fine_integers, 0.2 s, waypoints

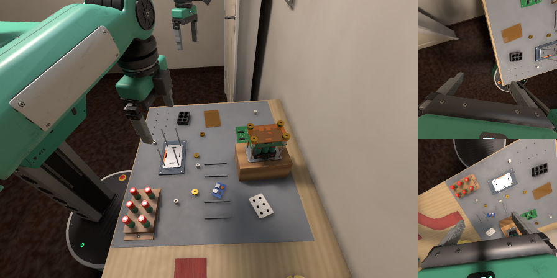R 501 -3 298, 0 0 -100, 0 100 0, 110. L 401 490 253, 0 -13 -99, -19 -97 13, 110. Base. Camera 707 -286 592, -21 63 -75, 97 24 -7
50109,-314,29846,-13,-31390,24,11000,40119,48966,25306,29981,-2893,224,11000,0,0,0

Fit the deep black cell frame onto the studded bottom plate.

50093,-296,29876,-10,-31403,12,11000,40071,47539,23484,29476,-4160,360,11000,26,-14,5
